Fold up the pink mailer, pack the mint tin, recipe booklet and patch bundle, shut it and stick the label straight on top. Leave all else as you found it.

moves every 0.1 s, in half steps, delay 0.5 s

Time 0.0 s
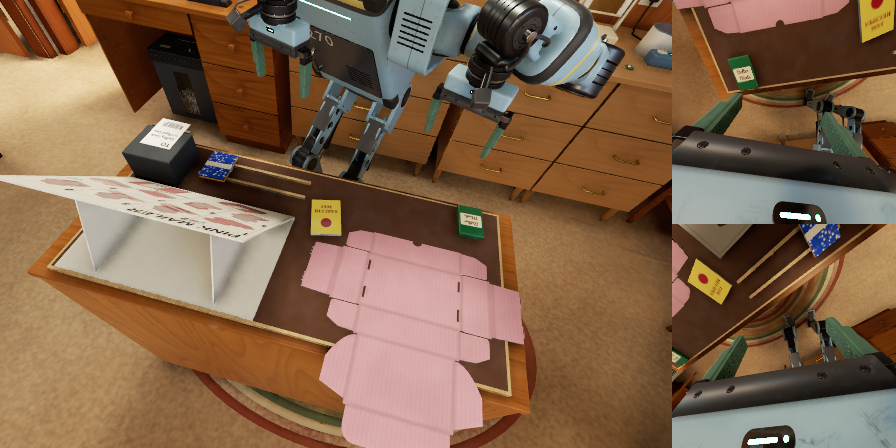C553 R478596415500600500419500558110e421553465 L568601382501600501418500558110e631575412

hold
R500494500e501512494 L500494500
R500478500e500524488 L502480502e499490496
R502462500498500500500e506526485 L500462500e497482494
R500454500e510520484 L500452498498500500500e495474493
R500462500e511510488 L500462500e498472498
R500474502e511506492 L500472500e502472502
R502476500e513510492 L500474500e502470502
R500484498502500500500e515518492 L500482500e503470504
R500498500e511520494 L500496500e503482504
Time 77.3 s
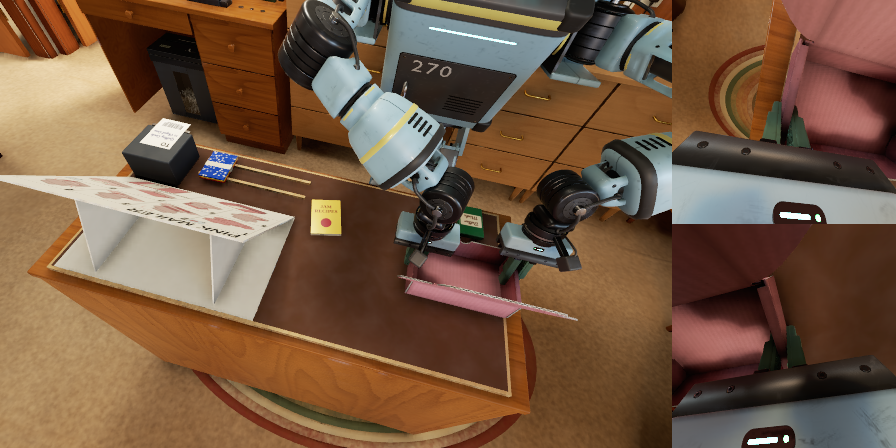C553 R552648338500600499403500524009e497561381 L600648329494596474403500524009e671558354

hold
R500524500 L498506500
R500516500500500500500 L498502500500500500525
R498508498 L498500500
R498502498 L498492502
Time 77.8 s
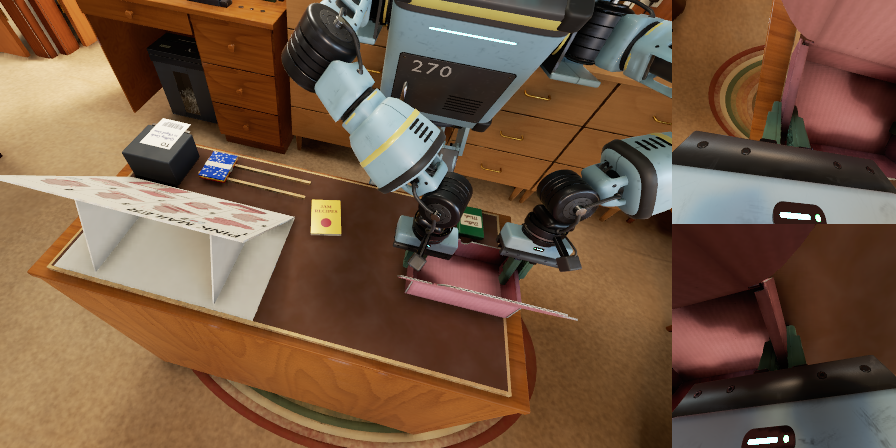C553 R552650338500600499403500524009e498562381 L600648329494596474403500524009e671558354

R498500498 L498466500
L498442502500500500506
L496426517502500500500e512458513
R496500501 L493426537504498499540e510454513
R482496498 L484458575510498499540e490470503
R461494497 L477502612514496496530e477492491
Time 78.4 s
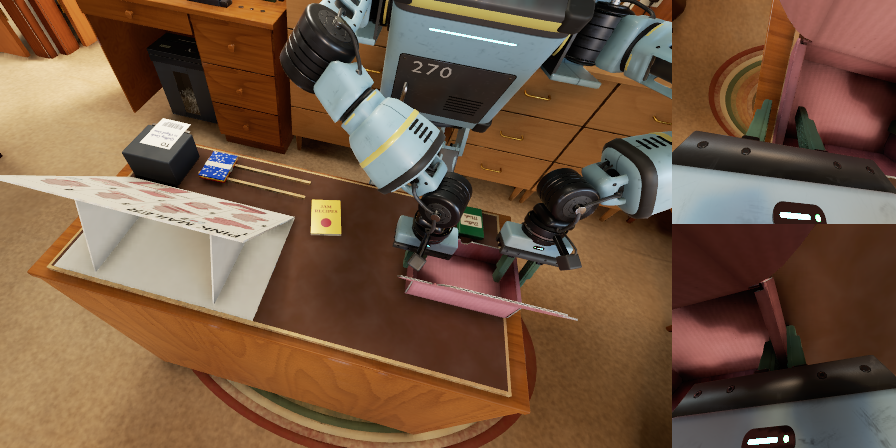C553 R551650338500600499403500523009e498561381 L600647329494596474403501524034e671558354

R438494490 L473522629516496496500e463502483
R424500492500502500500 L475526627516496496500e455510480
R418498489e448494519 L477520608512496498500e453510480
R420504493e454496518 L483518585510498499500e459516481
R438504492 L490508548e479508491
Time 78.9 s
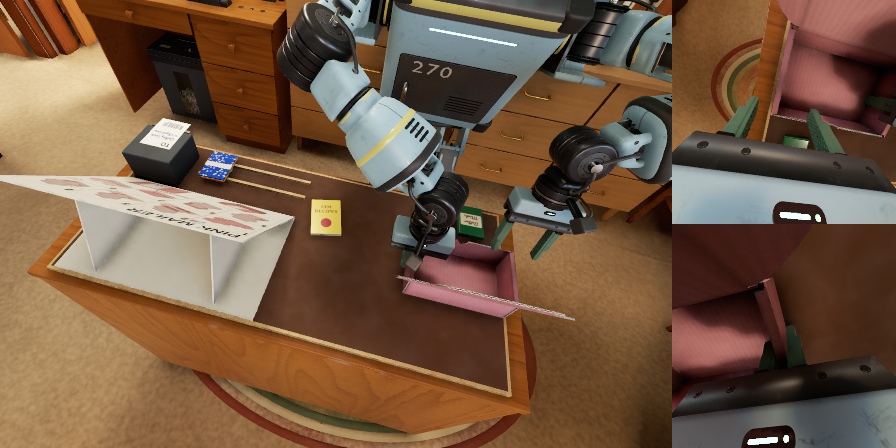C553 R549650338500600499403500524009e496561381 L598632341495598479403500523076e673549357

R459512498 L498506516504500499500e494504497
R479506497 Le500498500
hold
hold
hold
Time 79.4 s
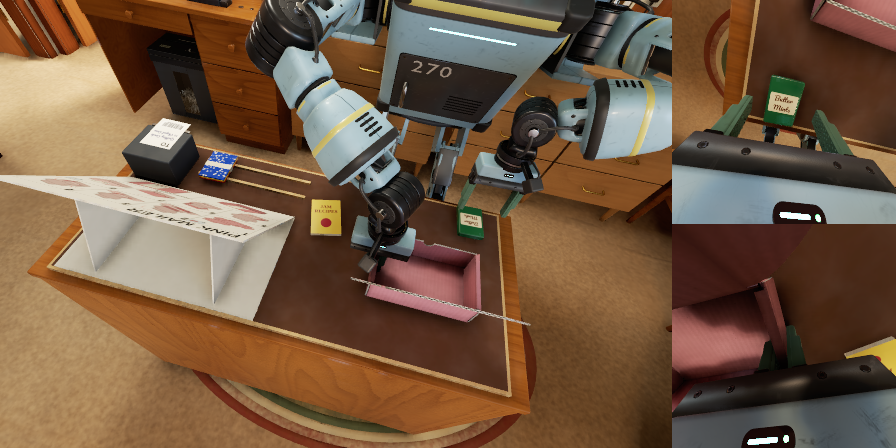C553 R528650335500600499403500524009e482560386 L592637369498599489402500520084e660551352

hold
hold
L500520500
R500500500500500502525 L500540500
R500498500 L500548500
R500494500 L500546500
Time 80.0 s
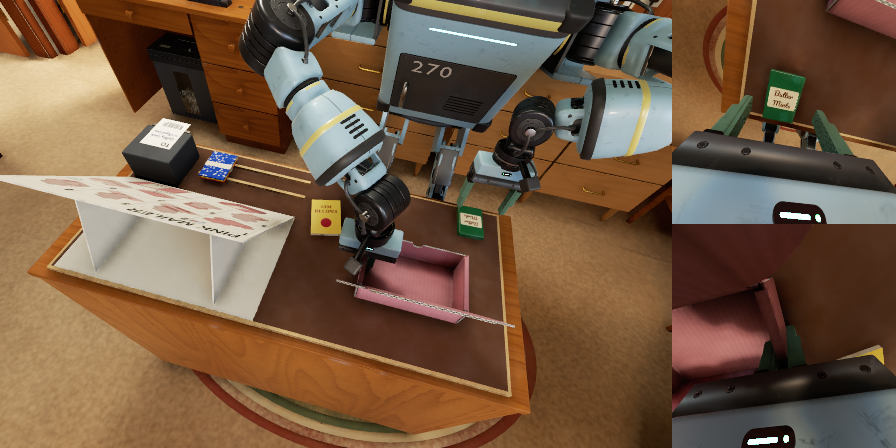C553 R525650335500600499403500524009e481560387 L592637369498599490402500520084e660551352

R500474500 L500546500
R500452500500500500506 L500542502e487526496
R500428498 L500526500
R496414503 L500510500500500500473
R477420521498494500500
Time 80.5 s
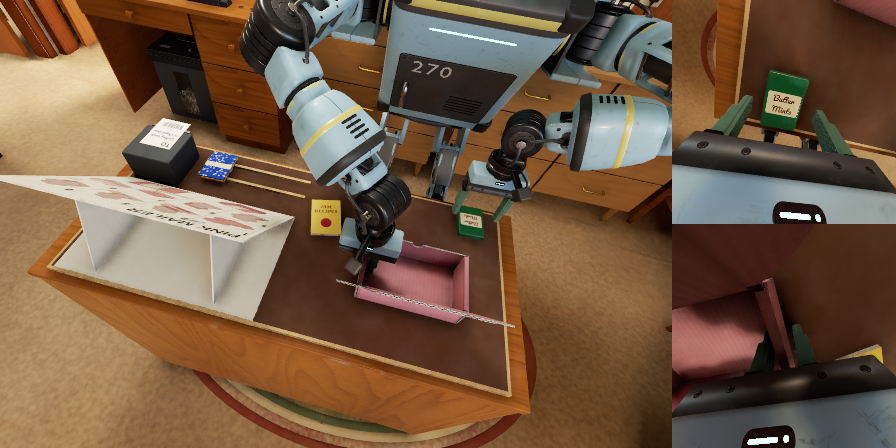C553 R525650335499600499403499524032e481560387 L592645370498599490402500520084e659556351

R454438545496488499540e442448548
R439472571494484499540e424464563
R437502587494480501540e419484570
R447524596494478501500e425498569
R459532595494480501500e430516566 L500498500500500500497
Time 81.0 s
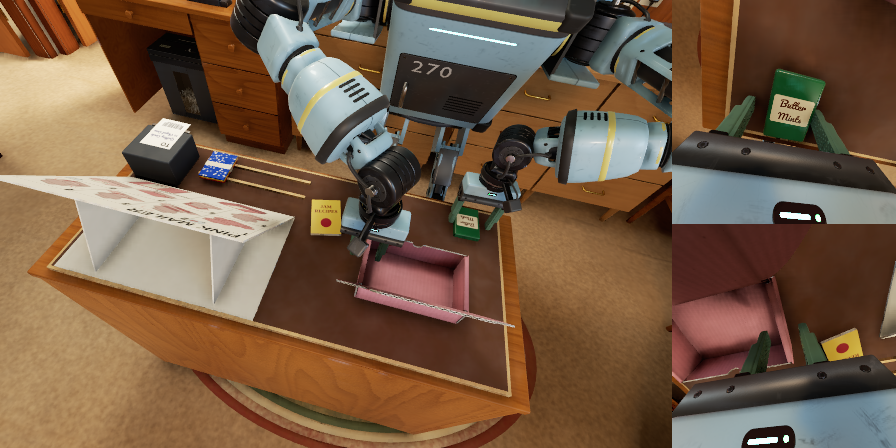C553 R524634336499600499403499524040e478552389 L592652370498599490402500520070e657561350

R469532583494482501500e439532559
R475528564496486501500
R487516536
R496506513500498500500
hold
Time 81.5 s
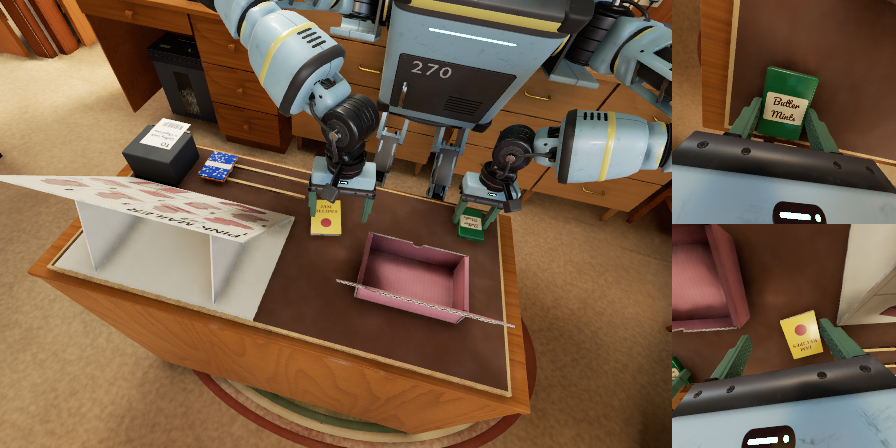C553 R510631357500600492400500507094e460545406 L592652370498599490402500520059e657561350

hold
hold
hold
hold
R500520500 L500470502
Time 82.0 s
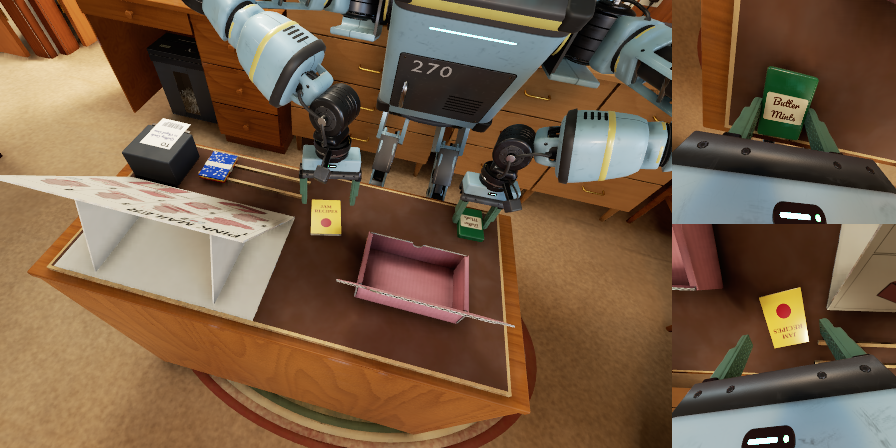C553 R505636368500599489400500499094e450550416 L592652370498599490402500520059e657561350

R498540500e499532492 L499440504
R498550500e497546492 L492424497
R498548500e497544494 L480420487
R498546500e499530494 L461420463
R498542500e501522494 L439424442500502500500
R498530500e503514494 L423446426
R498510500500500500473 L416472417500504500500
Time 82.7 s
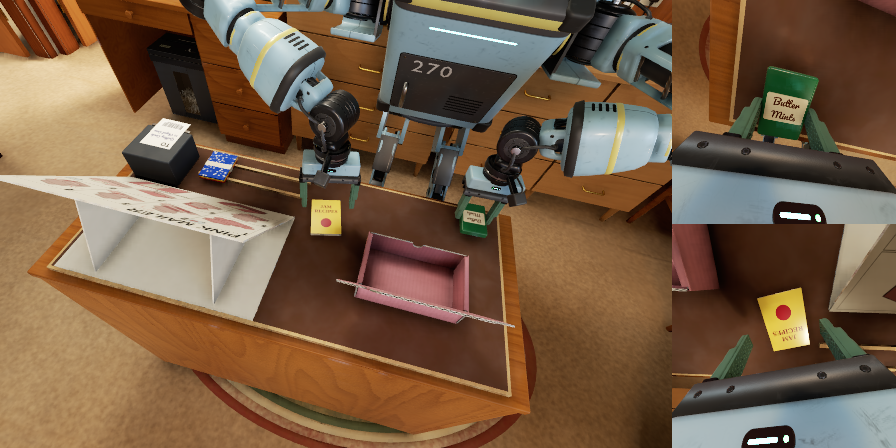C553 R505641368500599490400500499094e449555415 L592644370498599490402500520059e659554351

L409488412
L409498412e418516491
L412510415498502500500e419520495
L416520417498504500500e417530497
L432532429e425540500
